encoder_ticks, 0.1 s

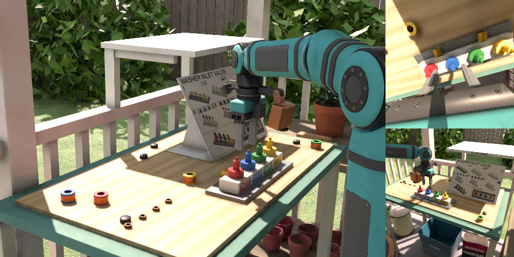R joints 15 -3 101 0 82 143, 607 -151 128, 0 0 -100, 37 -93 0, 55. Base. Camera -384 609 517, 83 -49 -27, -51 -86 2
2224,2015,3197,2049,2981,3671,55,0,0,2048

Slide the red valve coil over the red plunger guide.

2171,2011,3168,2049,3015,3609,55,0,0,2048
